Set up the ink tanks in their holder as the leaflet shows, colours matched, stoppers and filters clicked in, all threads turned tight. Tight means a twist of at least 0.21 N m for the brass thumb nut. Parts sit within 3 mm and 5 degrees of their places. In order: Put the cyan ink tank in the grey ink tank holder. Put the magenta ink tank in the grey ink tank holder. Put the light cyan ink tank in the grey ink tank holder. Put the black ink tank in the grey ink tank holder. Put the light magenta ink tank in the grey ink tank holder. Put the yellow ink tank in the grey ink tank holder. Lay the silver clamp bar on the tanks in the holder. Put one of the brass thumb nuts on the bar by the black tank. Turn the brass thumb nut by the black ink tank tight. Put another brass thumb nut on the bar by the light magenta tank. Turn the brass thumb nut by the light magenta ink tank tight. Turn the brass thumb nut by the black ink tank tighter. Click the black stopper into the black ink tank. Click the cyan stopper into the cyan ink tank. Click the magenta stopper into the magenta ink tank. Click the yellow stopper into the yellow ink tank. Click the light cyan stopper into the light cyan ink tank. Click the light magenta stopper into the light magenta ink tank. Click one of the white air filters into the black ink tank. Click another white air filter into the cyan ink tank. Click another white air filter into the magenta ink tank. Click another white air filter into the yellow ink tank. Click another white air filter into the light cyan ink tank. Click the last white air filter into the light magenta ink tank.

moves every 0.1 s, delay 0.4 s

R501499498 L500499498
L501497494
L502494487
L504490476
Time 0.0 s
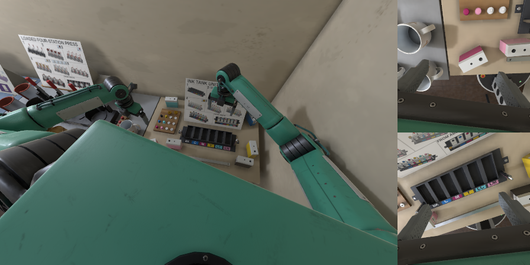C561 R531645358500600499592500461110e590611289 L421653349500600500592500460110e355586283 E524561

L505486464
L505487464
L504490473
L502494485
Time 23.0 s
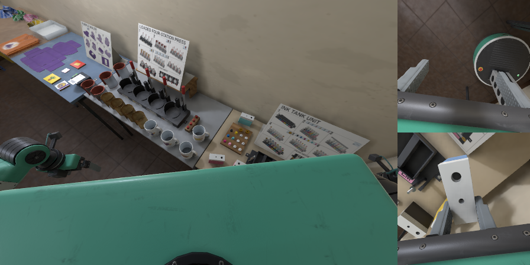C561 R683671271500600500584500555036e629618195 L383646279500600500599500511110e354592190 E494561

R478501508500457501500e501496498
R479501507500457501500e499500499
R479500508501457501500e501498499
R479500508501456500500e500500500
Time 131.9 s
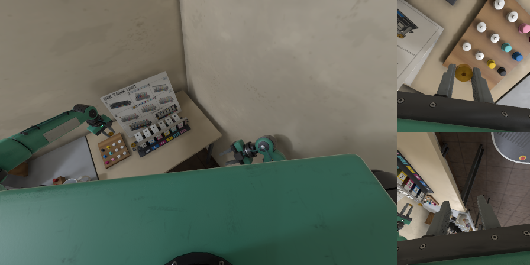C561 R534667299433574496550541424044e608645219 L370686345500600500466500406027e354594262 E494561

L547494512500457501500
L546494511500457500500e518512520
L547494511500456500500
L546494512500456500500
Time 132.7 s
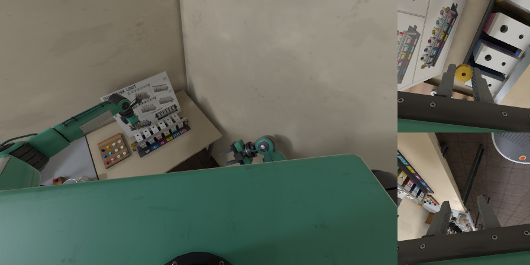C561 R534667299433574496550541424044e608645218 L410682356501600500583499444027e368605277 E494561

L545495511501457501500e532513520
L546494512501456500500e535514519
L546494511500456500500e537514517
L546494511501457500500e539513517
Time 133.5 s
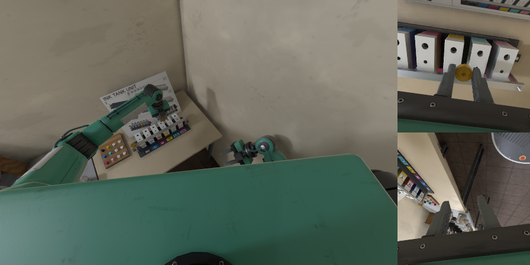C561 R534667299433574496550541424044e607645218 L448678367501600499579500561027e392617291 E494561

L537495509501464500500e538502511
L527496505501474500500e527500508
L515497503501484500500
L505499500
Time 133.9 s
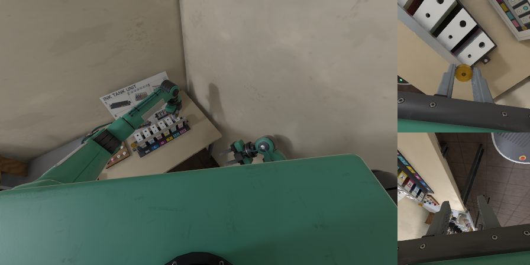C561 R534667299433574496550541424044e607645218 L470676373501600499518501598027e415623299 E494561

hold
L499499499500500500500
hold
L500498499
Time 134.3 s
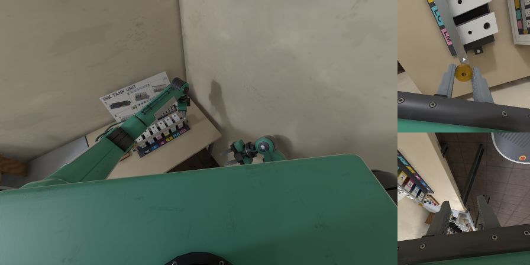C561 R533667299433574496550541424044e607645218 L478675376501600500491500600027e423623301 E494561

L500499499
L499502499
L499504499
L499505499
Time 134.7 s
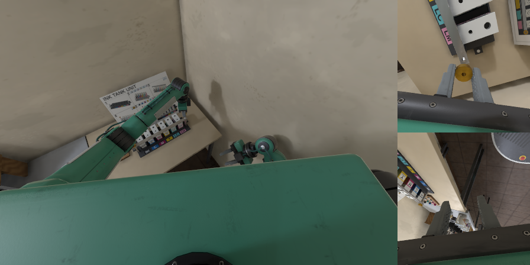C561 R534667299433574496550541424044e607645218 L478675376501600500491500600027e423623301 E494561

L499504500
L499504499
L500504499
L499504499
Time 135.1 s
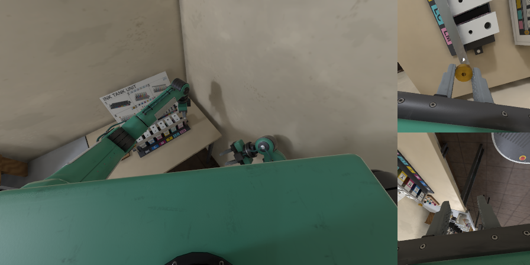C561 R534667299433574496550541424044e607645218 L478677376501600500491500600027e424623301 E494561

L499504499
L499505499
L499504499
L499504499
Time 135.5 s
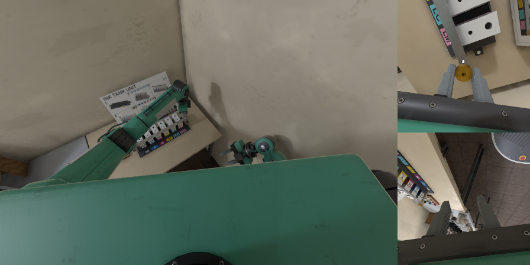C561 R534667299433574496550541424044e607645218 L478679376501600500491500600027e424624300 E494561

L500504499
L500504498
L499504498
L499504499
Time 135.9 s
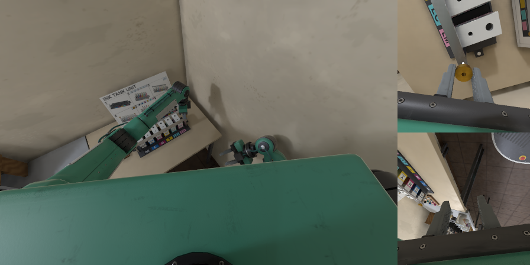C561 R534667299433574496550541424044e607645218 L477682376500600500491500600027e425624300 E494561

L499504499
L500504499
L501505499
L501502500
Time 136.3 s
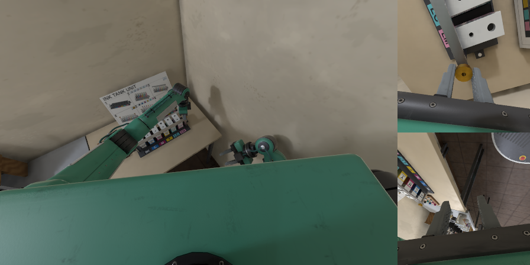C561 R534667299433574496550541424044e607645218 L477684376500600500491500600027e425625300 E494561

L501500499
hold
hold
L500499499500518500500
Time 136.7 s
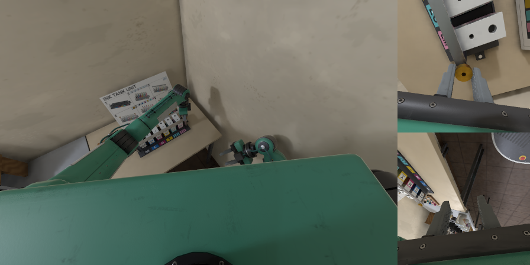C561 R534667299433574496550541424044e607645218 L477686376500600500491500600027e426625299 E494561

L500498499500537499500e492491507
L500498499500548499500
L500498499500554500500
L500498499500556500500
L500498499500557500500e493486509
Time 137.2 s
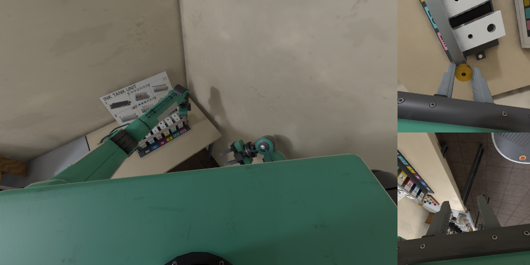C561 R534667299433574496550541424044e607645218 L477686376500600500510500599027e424624301 E494561

L500498499500557500500
L499499499499557500500
L499499499499558500500
L499499499500557500500e495487508
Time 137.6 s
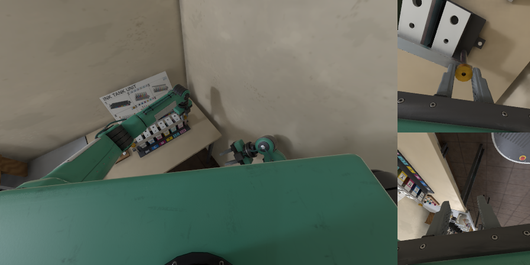C561 R534667299433574496550541424044e607645218 L477686376500600500579500561027e420619304 E494561

L499499499500556500500
L499499499500557500500
L499499499500557500500
L499499499500557500500
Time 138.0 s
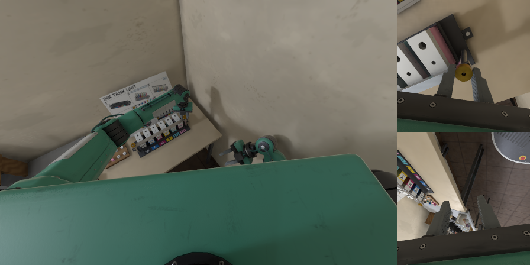C561 R534667299433574496550541424044e607645218 L477686376501600500598499478027e418614307 E494561

L499499499500557500500e499488507
L498499499500557500500
L498499500500556500500
L498499500500557501500
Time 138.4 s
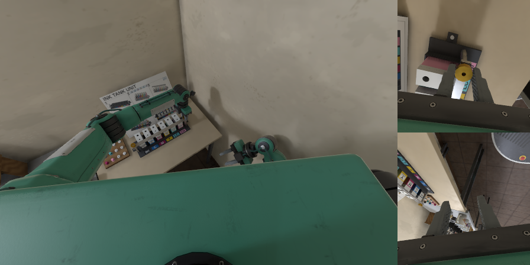C561 R534667299433574496550541424044e607645218 L477686376501600500546500411027e416609309 E494561

L498499500500557501500
L498499500500557501500e501490506
L498499500500557501500
L498499500499558501500
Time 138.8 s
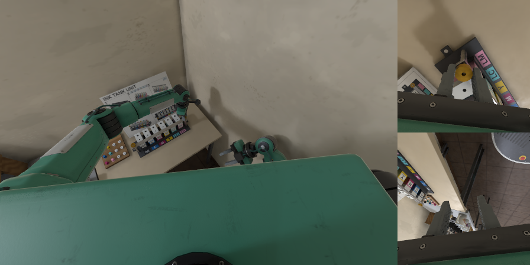C561 R533667299433574496550541424044e607645218 L477686376501600500463501407027e415605311 E494561

L498499500500557501500
L499499500500554500500e502491505
L499499500500545500500
L499499500500532500500
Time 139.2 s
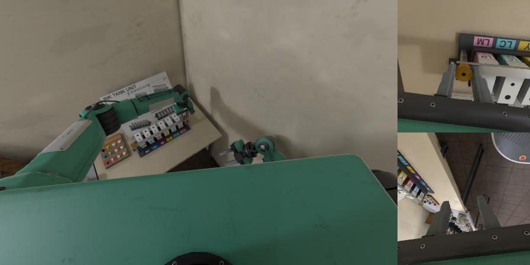C561 R533667299433574496550541424044e607645218 L477686376501600500405501469027e415601314 E494561

L499499500500517500500
hold
hold
L499499499501500500513
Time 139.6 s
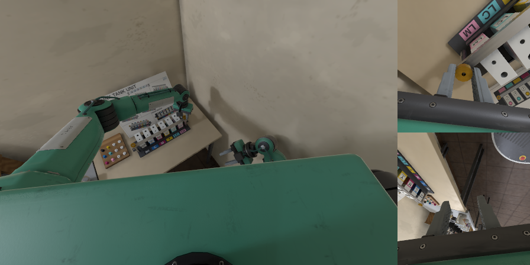C561 R534667299433574496550541424044e607645218 L478686376501600499409501541027e415599315 E494561

L500498499501496500500
L500498499500480500500
L500499498500464500500
L500499498500452500500
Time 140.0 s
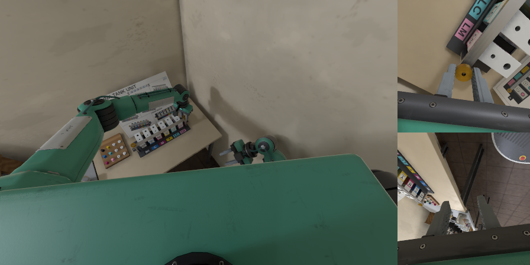C561 R534667299433574496550541424044e607645218 L478686376501600499413501550027e415599315 E494561

L500499498500445500500e502506498
L499499499501442500500
L499499500501442500500
L500499499500442500500
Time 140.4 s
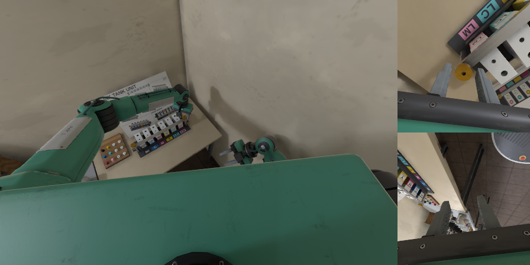C561 R534667299433574496550541424044e607645218 L478686375501600500401501514040e415601314 E494561

L500499499500443500500e504506497
L499499499500442500500
L499500499500442500500
L500500498500442500500
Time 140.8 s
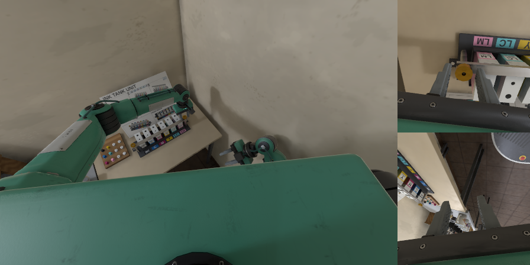C561 R534667299433574496550541424044e607645218 L478686375501600500426501433040e415604312 E494561

L500499499501441500500e503508496
L499499499501443501500
L499499499500442500500
L500499498500442499500
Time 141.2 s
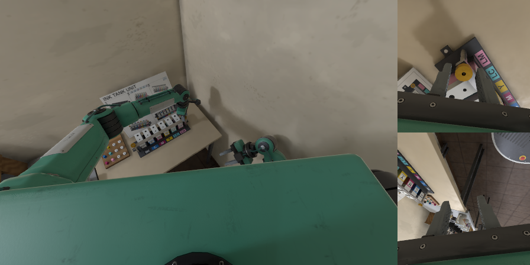C561 R534667299433574496550541424044e607645218 L477686376501600500505500400040e416608310 E494561

L499499499500442500500e505510495
L500499499500443500500
L500499499500442500500
L499500498500442500500e506510494
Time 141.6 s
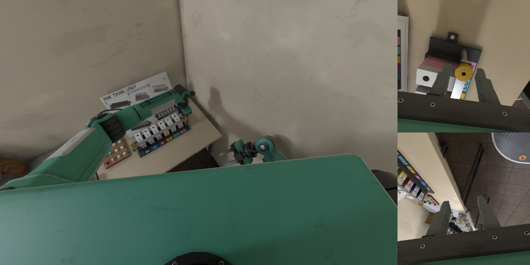C561 R534667299433574496550541424044e607645218 L477686376501600500580499441040e417613307 E494561

L499499499501442501500
L500499499501443501500
L500499499500443500500
L499499499500442500500e508511493
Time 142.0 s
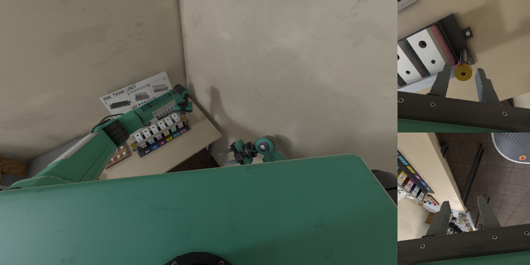C561 R534667299433574496550541424044e607645218 L478686376501600500599499513040e419616305 E494561

L499499499501443500500
L499499499501451500500
L499499499500461500460e508506496
L499499499500478500500
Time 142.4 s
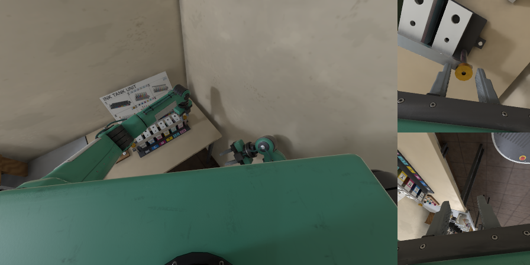C561 R534667299433574496550541424044e607645218 L477686376501600499543500590040e423623301 E494561

L500499499501494500500
L500499499500516500500
L500499499500536500500
L500499499500549500500e492488508
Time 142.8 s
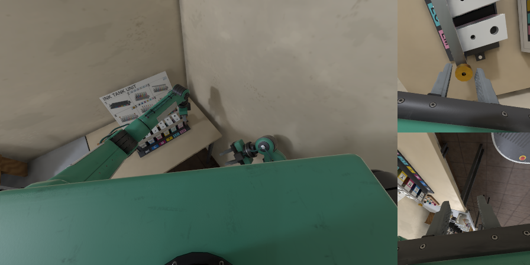C561 R534667299433574496550541424044e607645218 L477686376501600499478501597027e426626299 E494561

L500499499500555500500
L500500499500557500500
L500500499500558500500e493487509
L500500499500557500500
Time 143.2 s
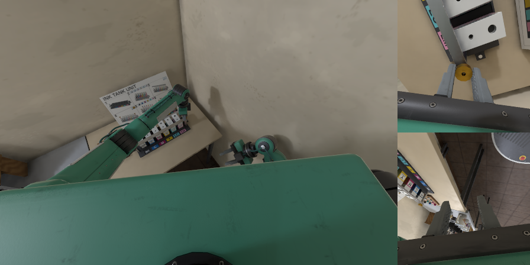C561 R534667299433574496550541424044e607645218 L477686376501600500511500599027e424623301 E494561

L499499499500558500500
L499499499500558500500
L499499500499558500500e496487508
L500499500499558500500
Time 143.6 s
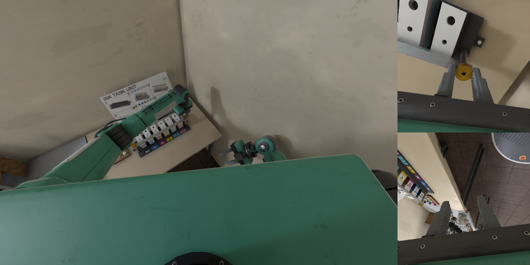C561 R534667299433574496550541424044e607645218 L478686376500600500583500556026e420618305 E494561

L500499500500558500500
L500499499500558500500
L500500499500557500500e499487507
L500500499500558500500
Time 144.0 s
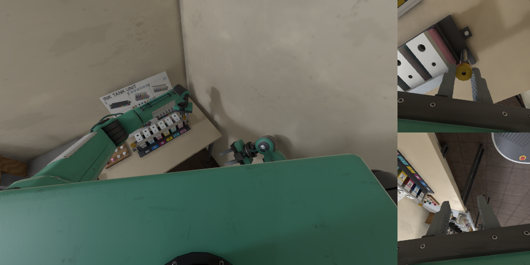C561 R534667299433574496550541424044e607645218 L478686376501600500596499471025e418613308 E494561

L501500499500558500500
L501500499500558500500
L501500499499558500500
L501500499499558500500e501490506
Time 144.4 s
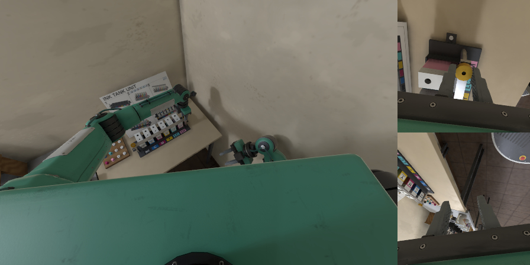C561 R534667299433574496550541424044e607645218 L477686376501600500538500408025e416608310 E494561

L501500498500558500500
L501500498500558500500
L501500498499558500500
L501500498499558500500
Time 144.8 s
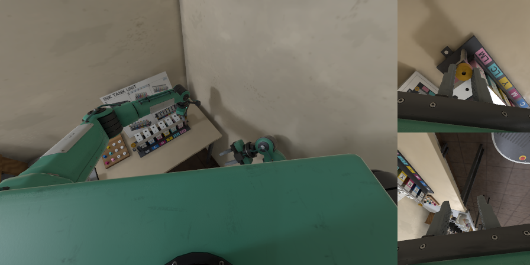C561 R534667299433574496550541424044e607645218 L478686376501600500463500407025e416606311 E494561

L500500498500557500500e502491505
L500500498500550500500
L500500498499540500500
L500500498500524500500
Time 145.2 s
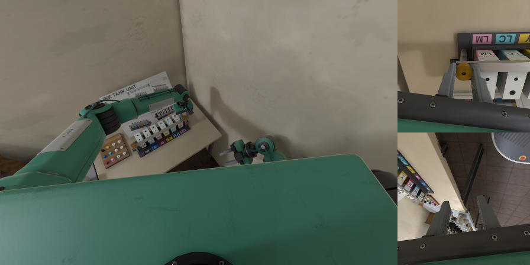C561 R534667299433574496550541424044e607645218 L478686376501600500402501481025e416601314 E494561

hold
hold
hold
L500499499500500500500
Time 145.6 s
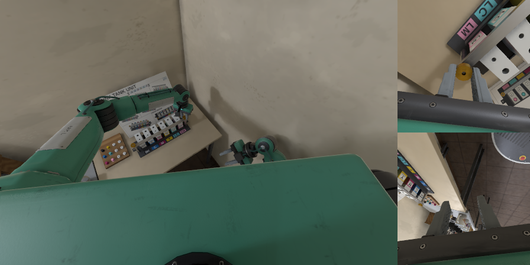C561 R534667299433574496550541424044e607645218 L478686376501600500412501547025e415598315 E494561

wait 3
L500499498500499500515
L500499498500495500500
L500499498500480500500
L499499499500464500500
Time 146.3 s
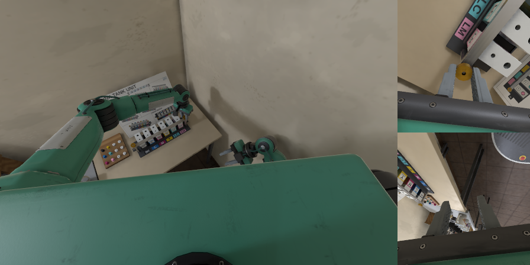C561 R534667299433574496550541424044e607645218 L478686376501600500414501550025e415598315 E494561

L499499499500452500500
L499500499500445500500e502506498
L499499499500443500500
L499499499501443501500
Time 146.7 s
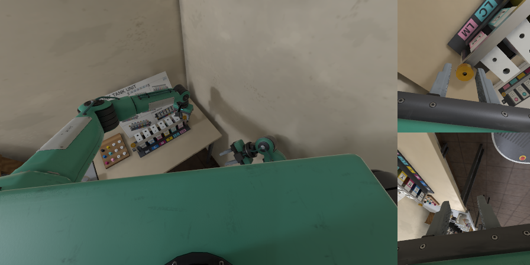C561 R534667299433574496550541424044e607645218 L478686375501600500405501531040e415599314 E494561

L499499499501442500500
L500499499500442500500e503507496
L499499499500442500500
L500499499500442500500
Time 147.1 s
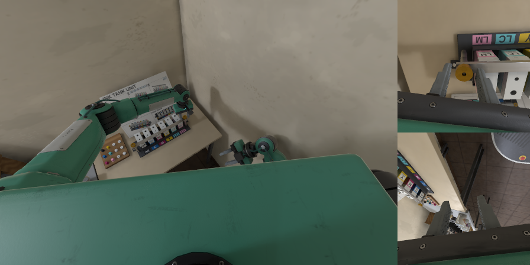C561 R534667299433574496550541424044e607645218 L478686375500600500419500442040e415603313 E494561

L499500499500442500500
L499499499501442500500e503508496
L500499498501443500500
L500499499500442500500
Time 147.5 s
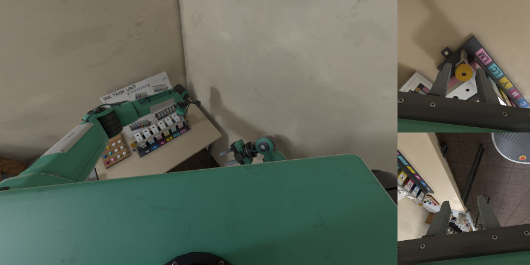C561 R534667299433574496550541424044e607645218 L478686375501600500494500400040e416607310 E494561

L500500499500442500500
L499499499500442500500e505509496
L499499498500443500500
L499499499501443500500
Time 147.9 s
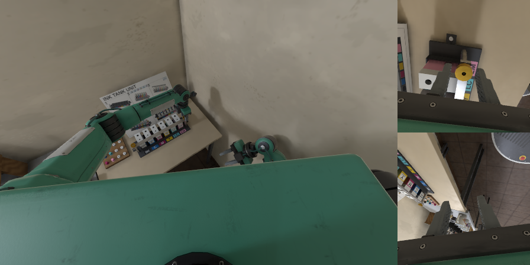C561 R534667299433574496550541424044e607645218 L478686376501600500573499432040e417612308 E494561

L499500499501442500500
L499499499500442500500e507509495
L500499499500441500500
L500499499501442500500
